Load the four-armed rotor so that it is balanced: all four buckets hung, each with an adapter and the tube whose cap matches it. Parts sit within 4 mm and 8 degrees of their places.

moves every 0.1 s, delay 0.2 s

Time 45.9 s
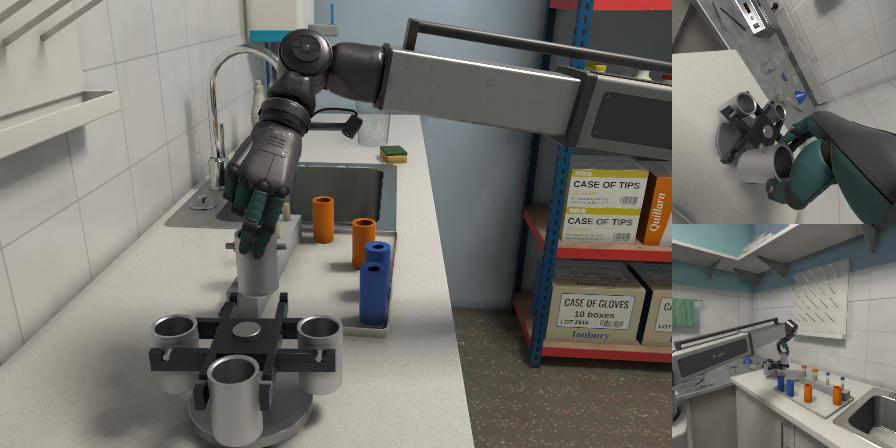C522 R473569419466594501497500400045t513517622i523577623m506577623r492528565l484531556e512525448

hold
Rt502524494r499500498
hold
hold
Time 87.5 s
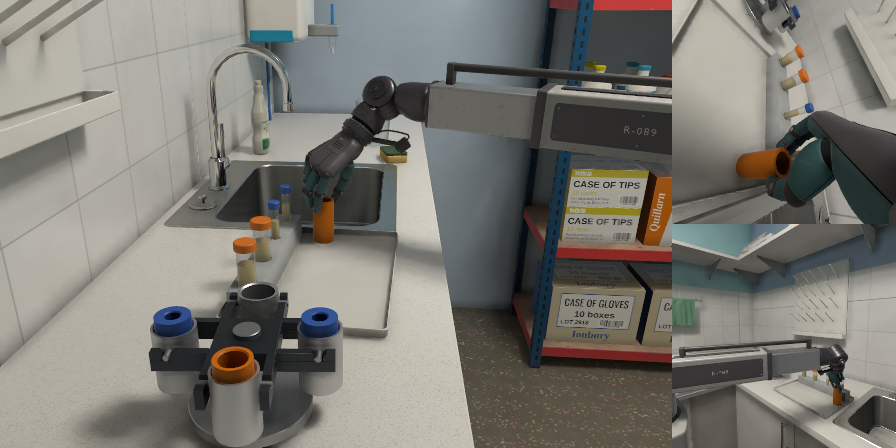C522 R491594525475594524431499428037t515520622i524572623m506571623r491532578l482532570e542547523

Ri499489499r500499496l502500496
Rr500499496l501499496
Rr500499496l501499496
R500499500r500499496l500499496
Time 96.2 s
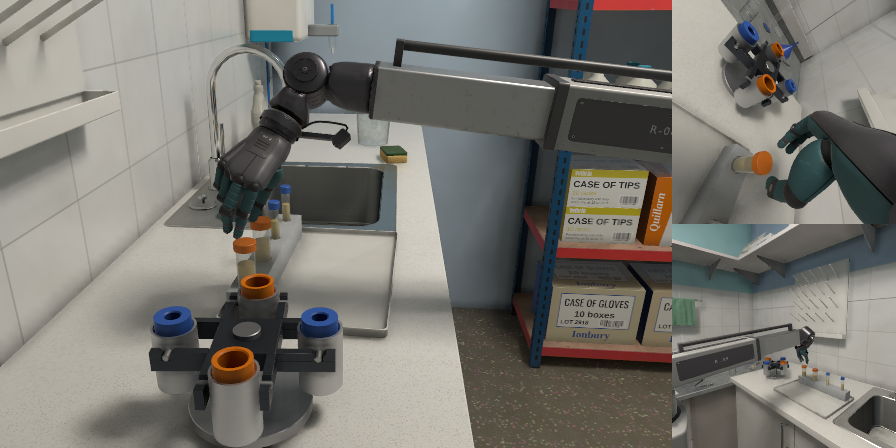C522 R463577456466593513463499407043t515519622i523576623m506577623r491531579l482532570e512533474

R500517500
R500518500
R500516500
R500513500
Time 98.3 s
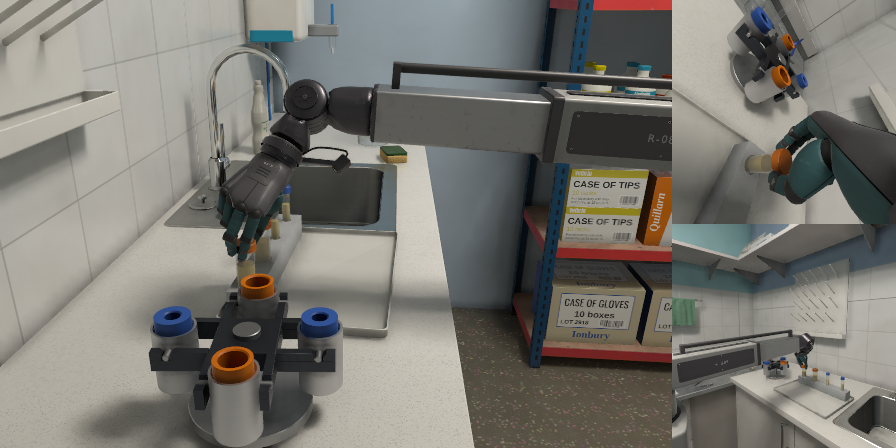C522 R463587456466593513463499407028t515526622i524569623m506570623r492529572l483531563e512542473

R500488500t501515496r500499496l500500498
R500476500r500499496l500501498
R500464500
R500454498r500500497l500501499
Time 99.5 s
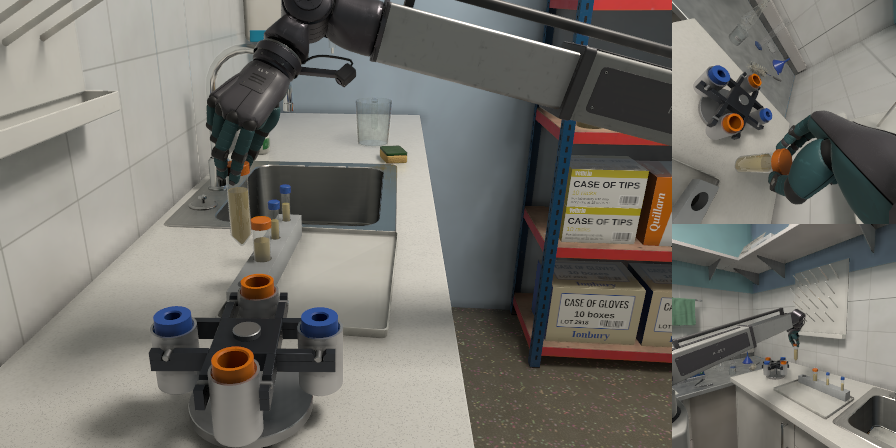C522 R465551437465593511468500405028t515526622i523569623m506569623r492529564l483531557e512512460

R506499447499495500500
R506499447499495500500
R506500448499496500500
R506500447500496500500
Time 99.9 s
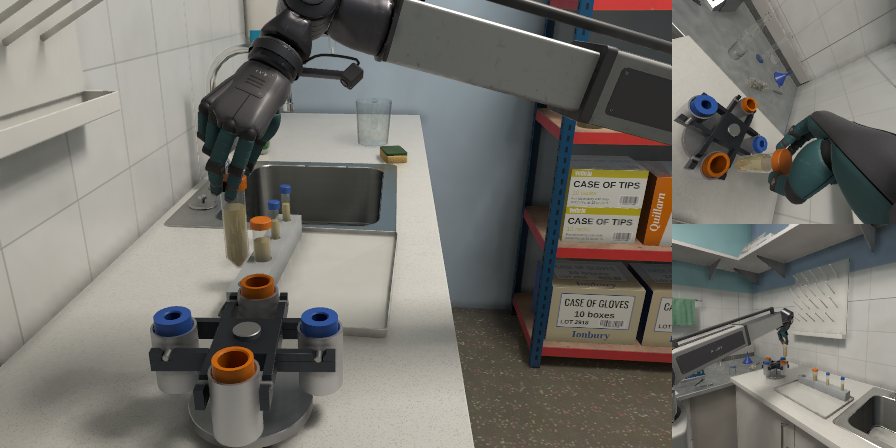C522 R468550415465593509474500404028t515526622i523569623m506569623r492529564l483531557e513510442

R506500447500495500500
R506501449499495500500
R505503452499496500500
R504505461499497500500
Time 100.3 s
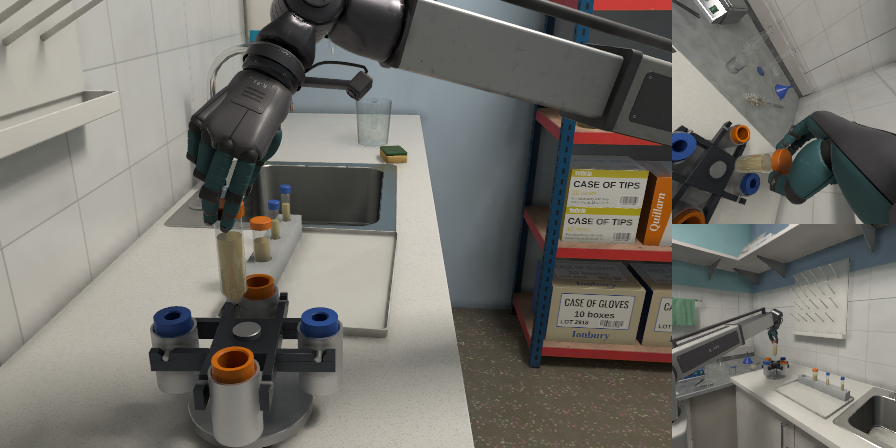C522 R471550392464593508480500402028t515526622i523569623m506569623r492529564l483531557e514510424

R503507474
R502506487499498500500
R501503496500499500500
hold
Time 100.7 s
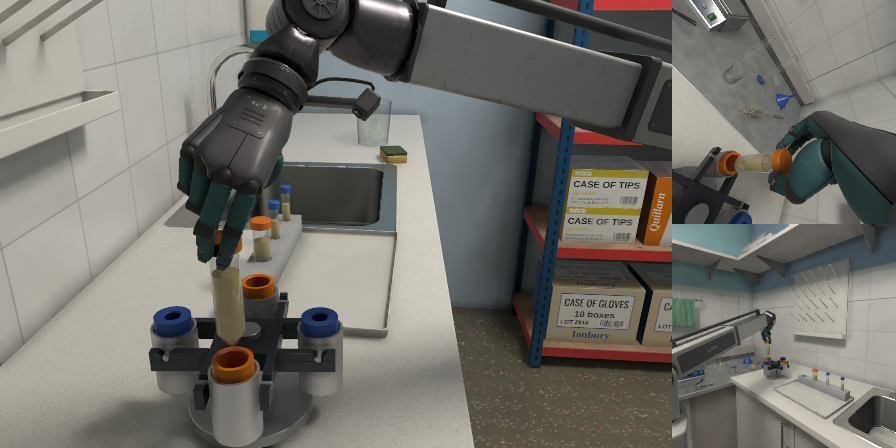C522 R472553377464593506483500401028t515526622i523569623m506569623r492529564l483531557e514511410

hold
R499499501
hold
hold
R499499502
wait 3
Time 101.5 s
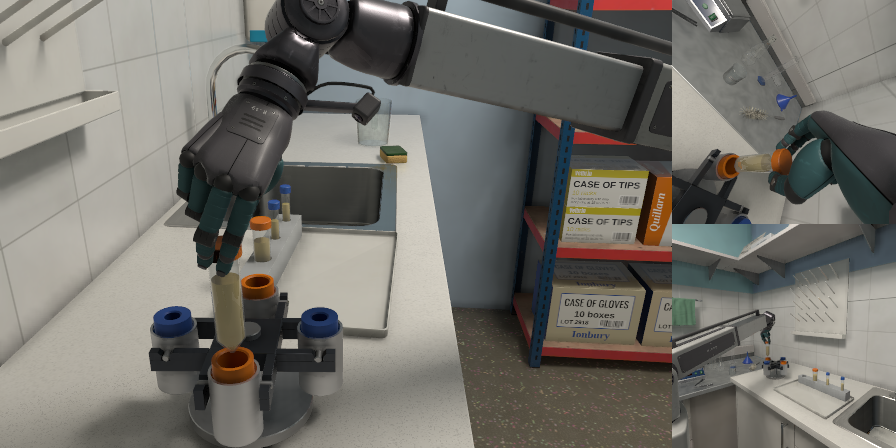C522 R472553376464593506484500401028t515526622i523569623m506569623r492529564l483531557e514512409

R500505502
R501511503499500501500
R501515503
R501517502
R500523502
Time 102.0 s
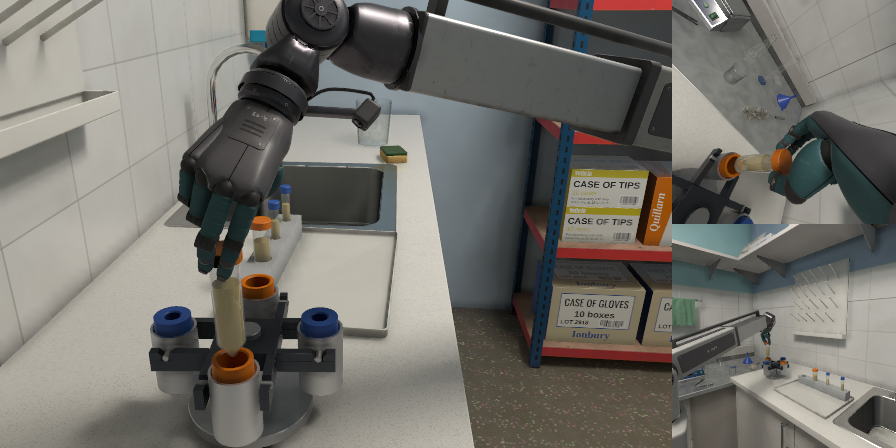C522 R472555377464593505484499401028t515526622i523569623m506569623r492529564l483531557e515514409

R499528501
R499531501
R500530501
R501524501
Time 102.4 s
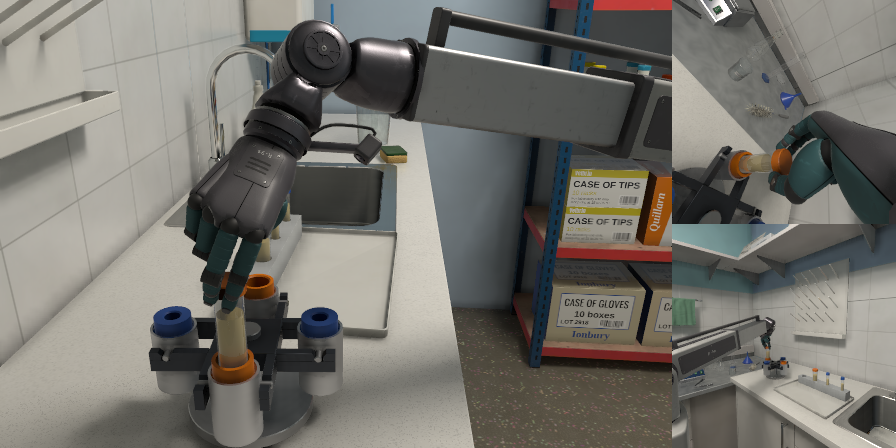C522 R472565377463593505484499401028t515526622i523569623m506569623r492529564l483531557e515523410

R500516501
R500508501
hold
hold
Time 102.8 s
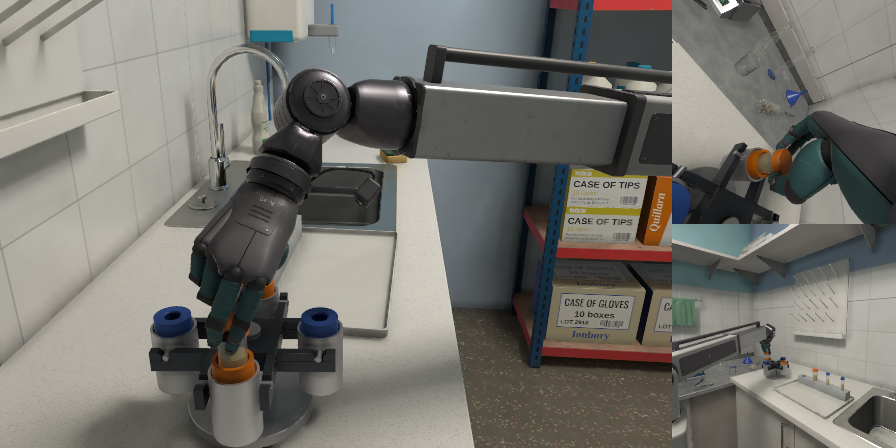C522 R472575377463593505484499401028t515526622i523569623m506569623r492529564l483531557e516531410

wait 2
R500500501t501508498i500496500m500497499r500500499
Rt501500500i500501500m500499500r500499500l501500500
Rt500499500m500501500r499500500l500500499
R499500501r500500499l499500500
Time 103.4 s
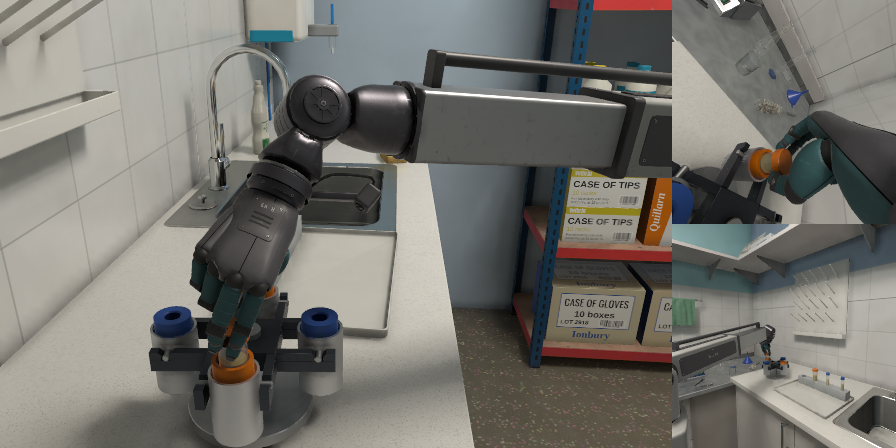C522 R473576377463593505484499401029t515525622i524570623m506570623r492529565l483531557e516532410

Rt500499500i500501500m500501500r500501500l500500501
Rm500501500l500500501
Rt500496500i500504500m500504500
Ri500503500
Rr500500503l501500504
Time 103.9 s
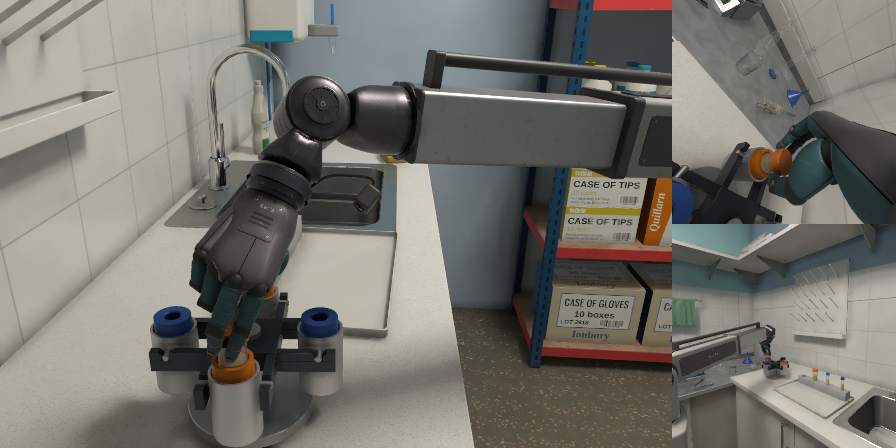C522 R472576377463593505484499401033t515523622i524571623m506572623r492529565l482531557e516532410

Rr500499506l500501505
R500499501i500501500r500499506l500501507
R500493501r500500505l500501509
R499484502r499503507l500501508
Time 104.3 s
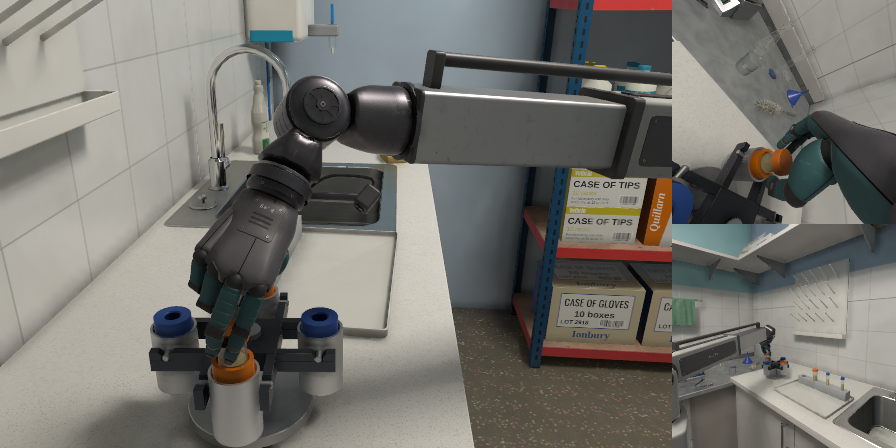C522 R472576377463593505484499401039t515520622i524574623m506575623r492528570l482531561e516532410

R499472507l500500505
R499464515500501500500t500499500i500501500m500501500r499501502l500500503
R498471530500503500500i500502500m500502500r500501501l500500502
R497485545500505500500
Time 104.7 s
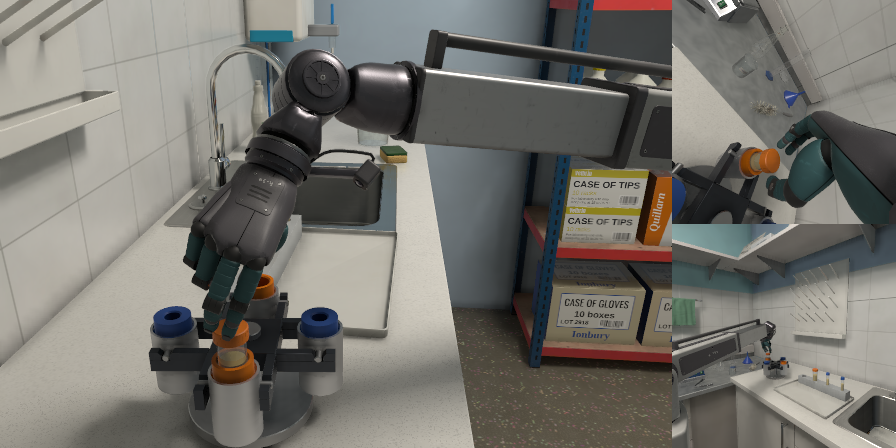C522 R472568378463593505484499401040t515520622i524575623m506575623r491531577l482532569e515527411

R496495555500505500500
R496499556500505499500
R496500557500505499500
R496500556500506500500
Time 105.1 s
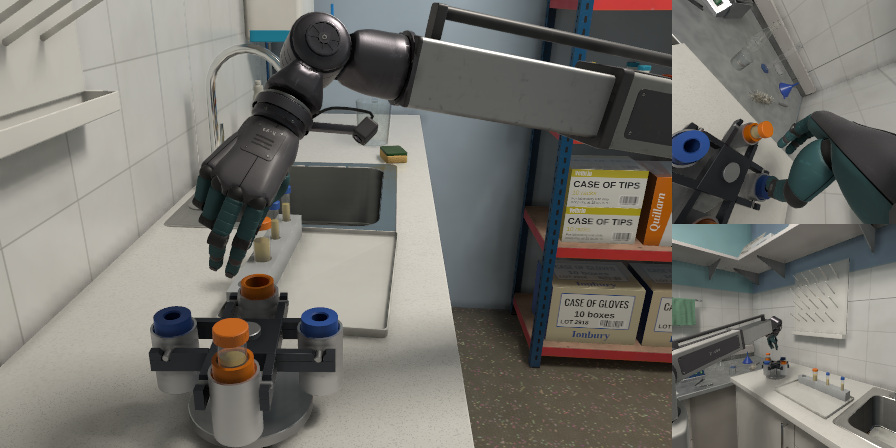C522 R471562397464593507478499403042t515519622i524577623m506577623r492532578l482532570e516520424

R496500557500506500500
R496500556501506500500
R496500555501505500500
R496500555500505500500
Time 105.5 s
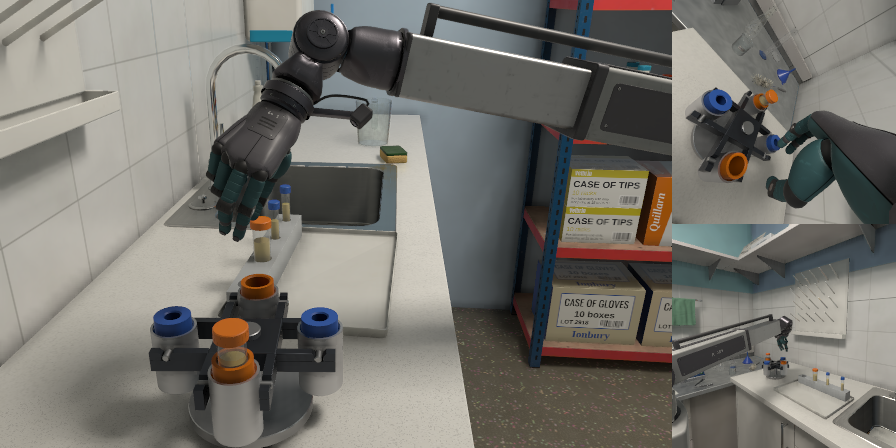C522 R470562420465593510470498405043t515519622i524577623m506577623r492532578l482532570e517520443

R496500556500505499500
R496500556501506499500
R496501556501506500500
R496502555500505500500
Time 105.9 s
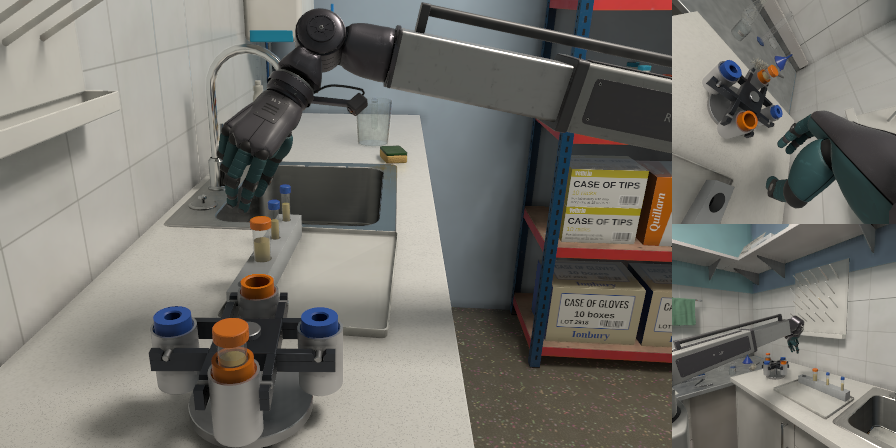C522 R468562443466593512463499407043t515519622i524577623m506577623r492532578l482532570e517520461

R496507554500505500500
R496513552500505500500
R497524544501505500500
R498531534501504500500
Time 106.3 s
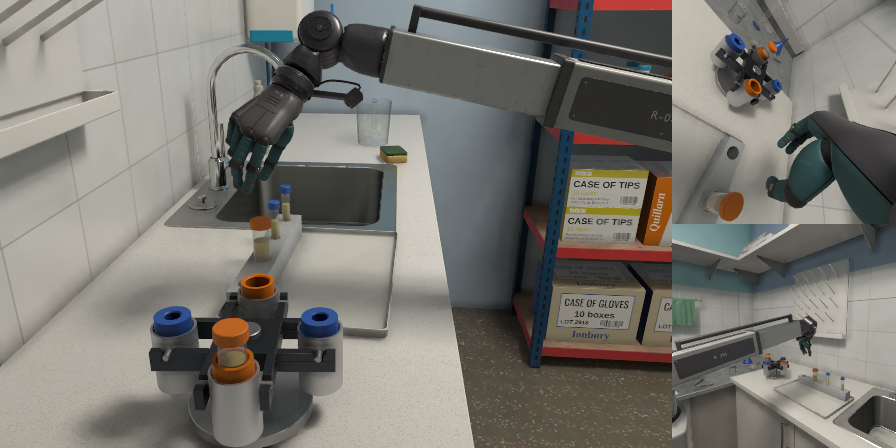C522 R467564466467593515456499410043t515519622i524577623m506577623r492532578l482532570e517521479

R499530520
R499523508
R500513502
hold
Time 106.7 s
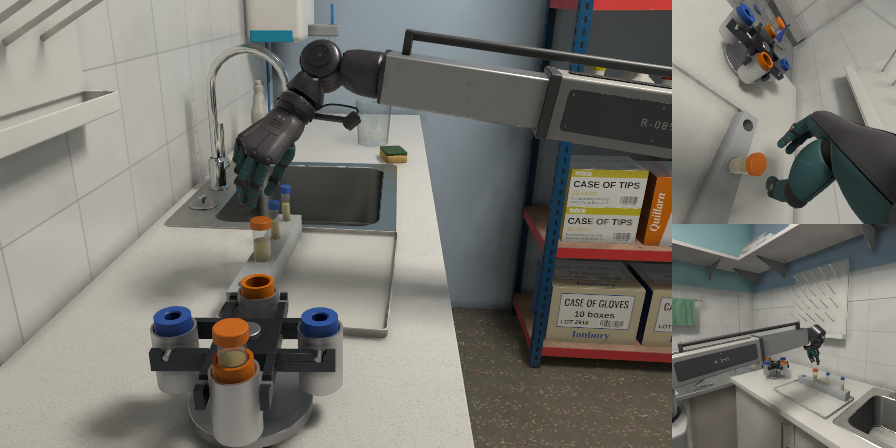C522 R466575479468593517452499412043t515519622i524577623m506577623r492532578l482532570e517531490

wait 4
R500500500
hold
hold
R500506500
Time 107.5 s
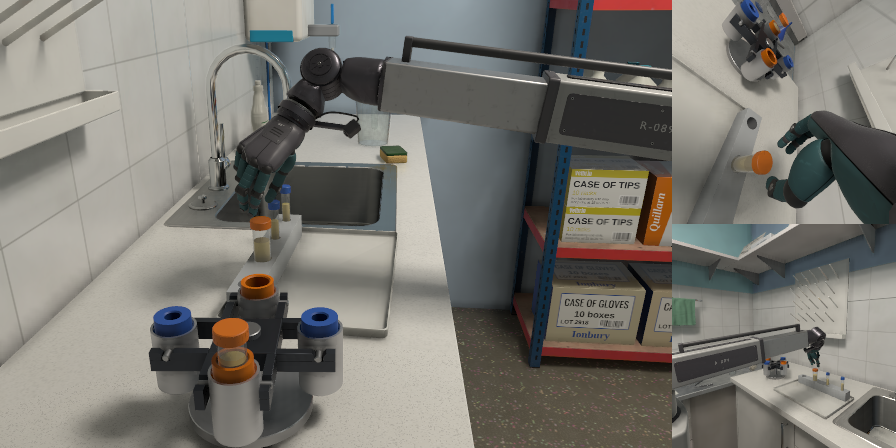C522 R466577479468593517452499412043t515519622i524577623m506577623r492532578l482532570e517533490

R500512499
R499517499499500499500
R499518500
R500517501
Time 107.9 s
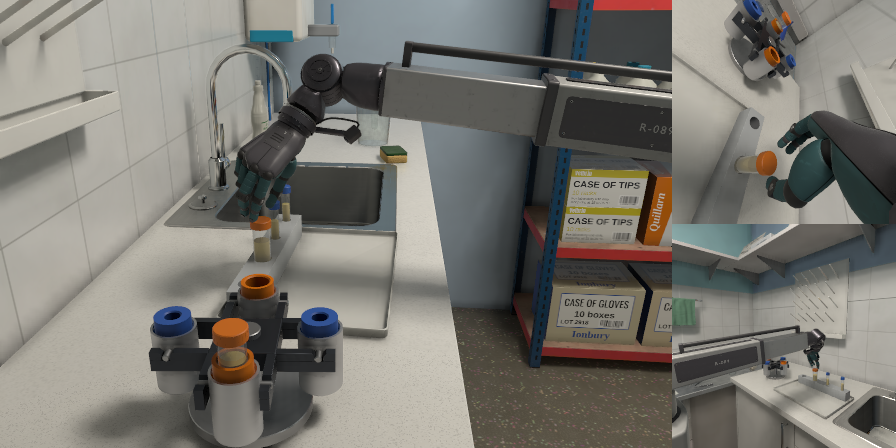C522 R467581478468593517452499412043t515519622i524577623m506577623r492532578l482532570e517535490

R500513500
R500508500
hold
hold
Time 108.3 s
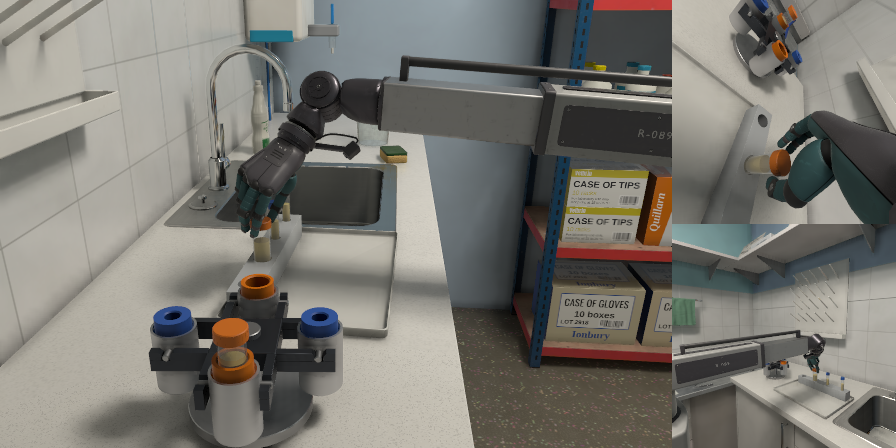C522 R466587478468593516452499412043t515519622i524577623m506577623r492532578l482532570e517541490

Rt500502500i500498500m500498500
Rt500506500i500495500m500495500
Rt500509500i500492500m500491500
Rt500505500i500492500m500495500
Rt500504500i500495500m500495500
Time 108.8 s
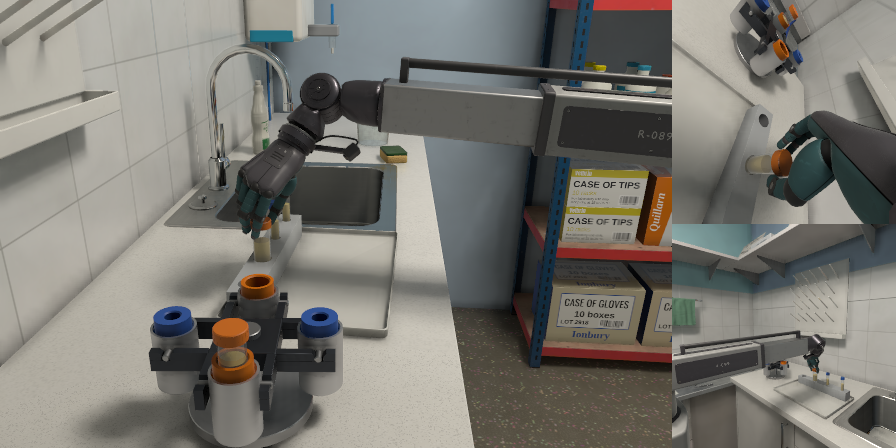C522 R466587478468593516452499412036t515523622i524573623m506573623r492532578l482532570e517542490

Rt501503499i500499500m500498499
Rt501510497i499498499m500496498r500499497l501500498
Rt502515495i499495499m500493498r500499496l501499496
Rt501516495i499493498m500492497r500499496l502499496
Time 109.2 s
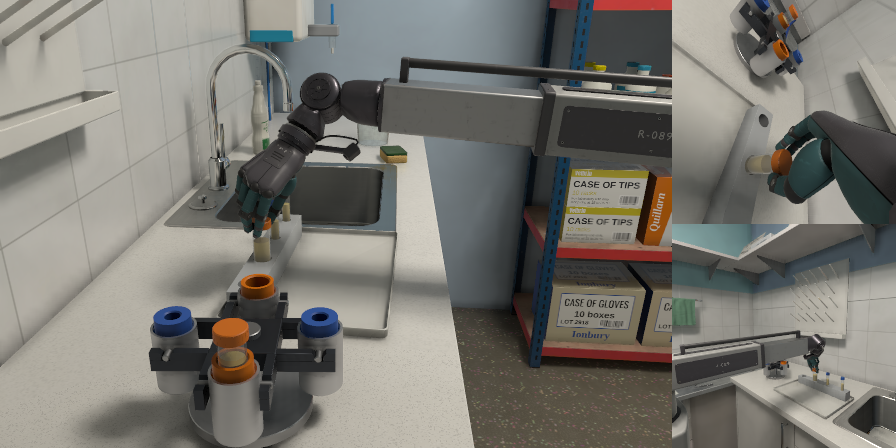C522 R466587478468593516452499412030t515524622i524569623m506570623r492532578l482532570e517542490

Ri499492499m500491498r500499496l502499496
Rr500499496l502500496
Rr500499496l501499496
Rm500491497r500499496l501499496
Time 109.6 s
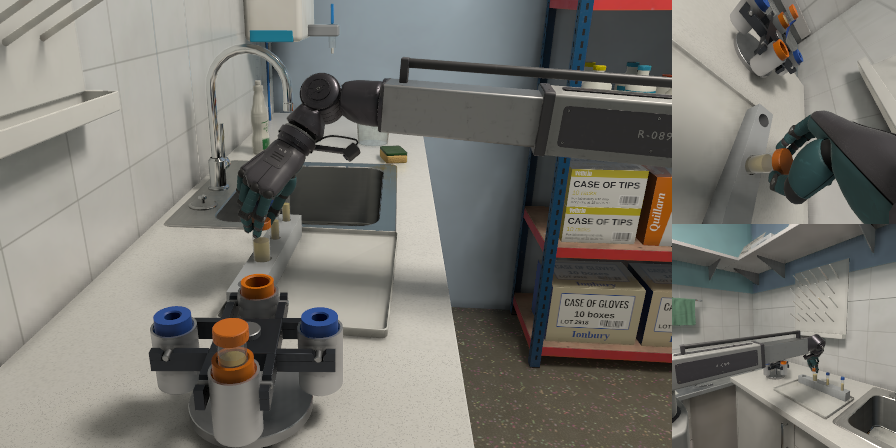C522 R466587478468593516452499412028t515527622i524569623m506570623r492530574l483531565e517542490

R500498500r500499496l500500497
R500492500r500499496l500500498
R499482501r500499496l500500498
R499468501r500499496l500501498
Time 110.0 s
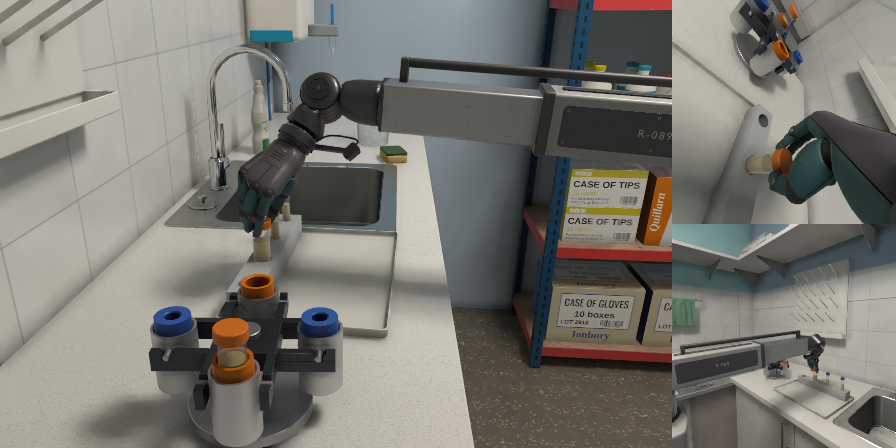C522 R467587478468593516452499412028t515526622i524569623m506569623r492529569l484530560e517542490

R500457500
R500450494
R501448487500499500500r500500497
R502453476500498500500
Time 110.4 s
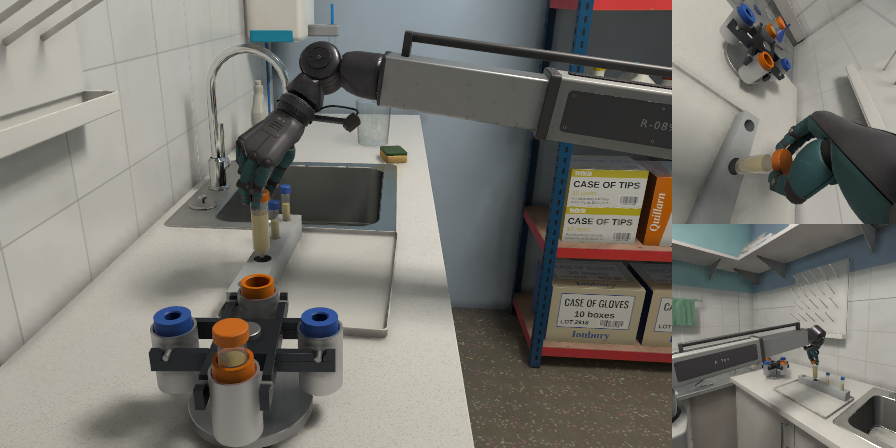C522 R467572478468593516452499412028t515526622i524569623m506569623r492528566l483531557e517531490

R503460464500497500500
R504472454500497500500
R505482449500497500500
R506491447500496500500
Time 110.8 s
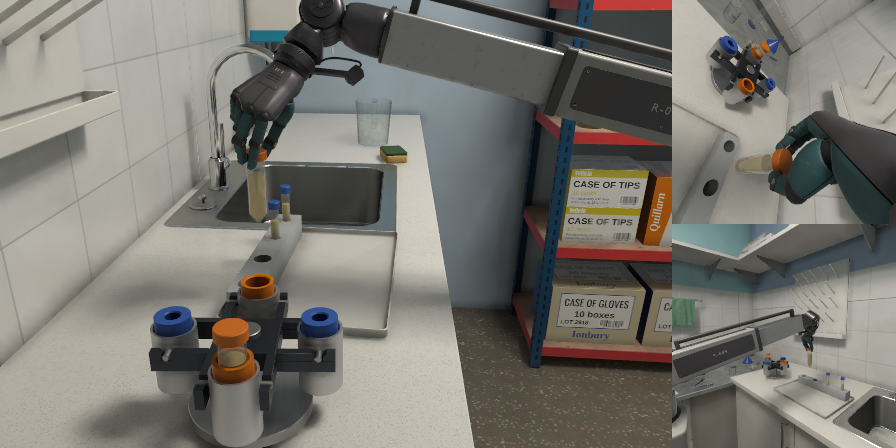C522 R468554466468593516455499411028t515526622i524569623m506569623r492528565l483531557e517515482

R506496445500496500500
R506499445500496500500
R506500445499496500500
R506502448499496500500
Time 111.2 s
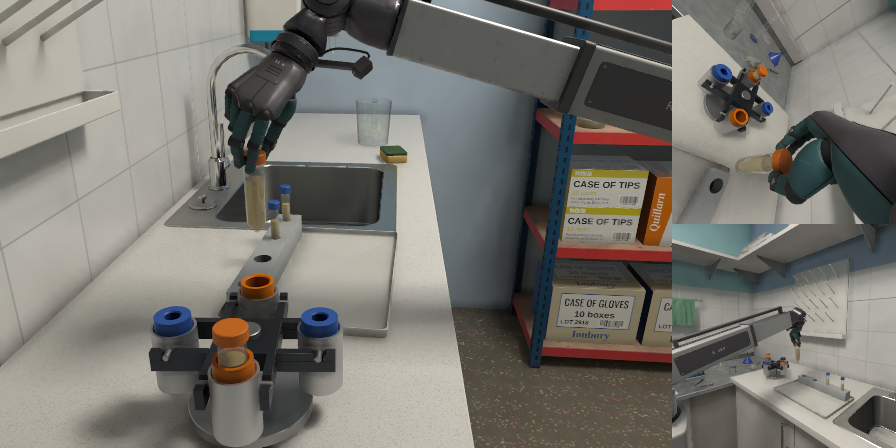C522 R470551443467593515459500409028t515526622i524569623m506569623r492528565l483531557e519510464

R505504454499497500500
R504506466500498500500
R502507479500498500500
R500505491
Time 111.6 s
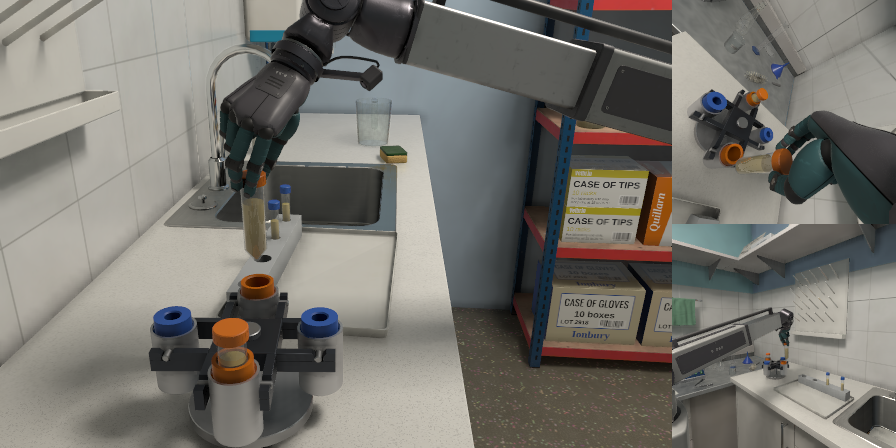C522 R473552422467593513464500407028t515526622i524569623m506569623r492528565l483531557e520511447

R500502497
R500500501499500500500
R500500501
R500501502
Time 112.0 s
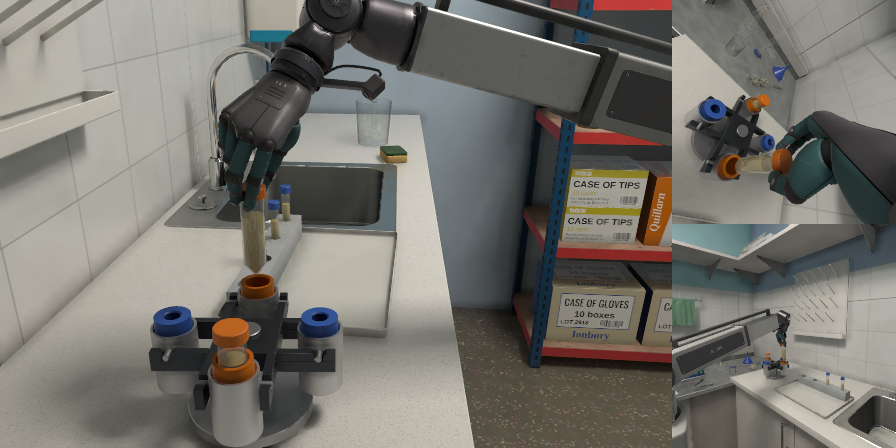C522 R473553418466593512465500406028t515526622i524569623m506569623r492528565l483531557e520513441

R500505503498500500500
R500510504497500500500
R500514503
R500517502
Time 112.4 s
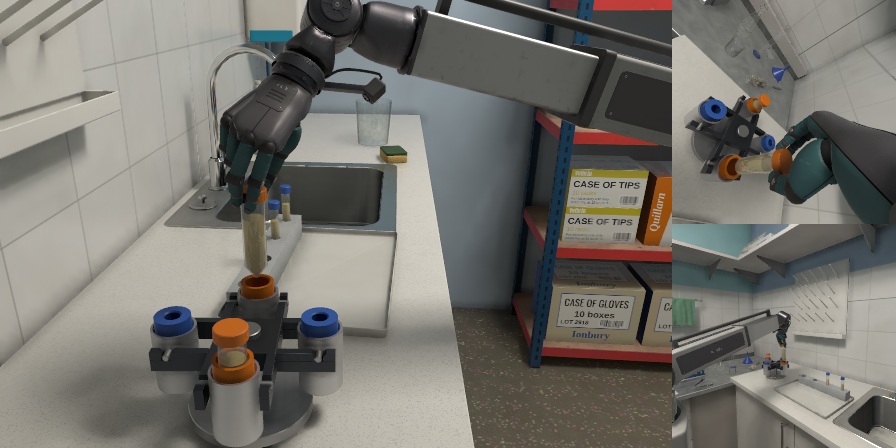C522 R473555418466594510465498406028t515526622i524569623m506569623r492528565l483531557e521514442

R500523502
R500528502
R499531501
R500532501
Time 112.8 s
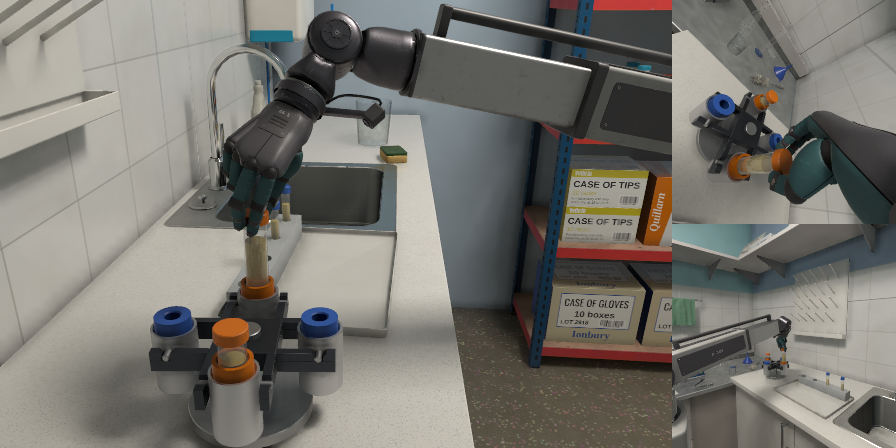C522 R473563419466594509465497406028t515526622i524569623m506569623r492528565l483531557e521521443

R500525501
R500516501
R500508501
hold
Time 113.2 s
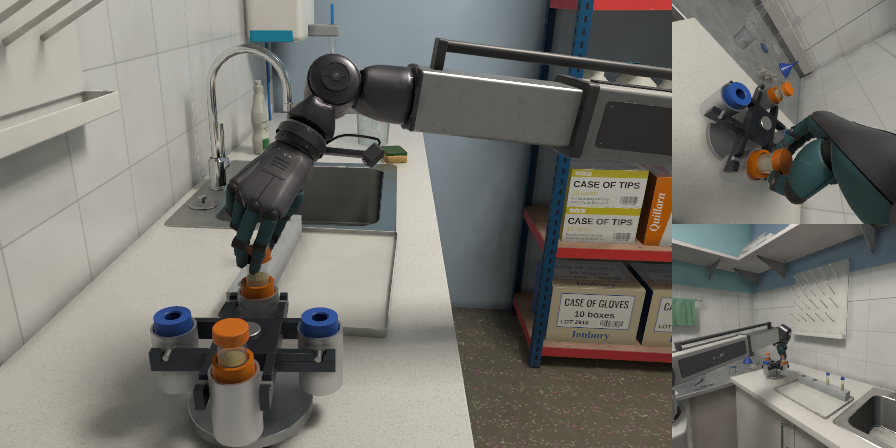C522 R473575419466594509465497406028t515526622i524569623m506569623r492528565l483531557e521531444

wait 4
R499501501t501507498i500496499m500496498
Rt499500500i500499500m499500500r499500500
Rt500499500i500501500m500501500r500500499
Rr501500500
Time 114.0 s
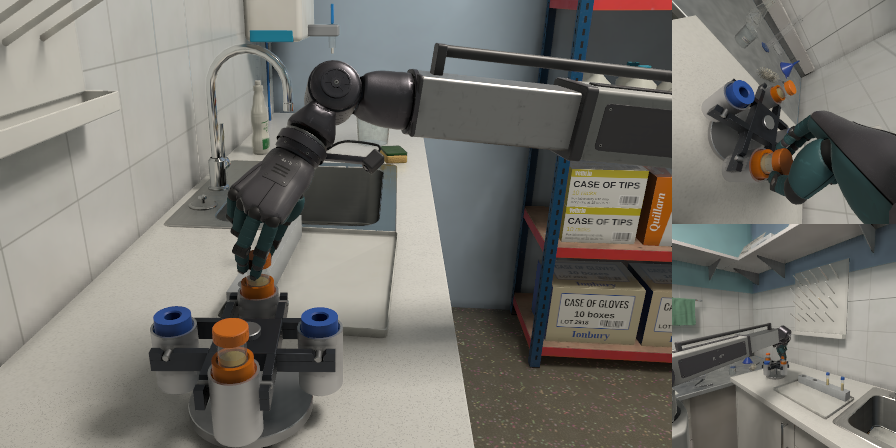C522 R473576419466594509465497406028t515526622i524569623m506569623r492528565l483531557e521533444

Rt501500500i500502500m501501500r500500499
Rt500499500m500501500
Rt500495500i500505500m500505500r499500500l500500501
Rr499501505l500500502
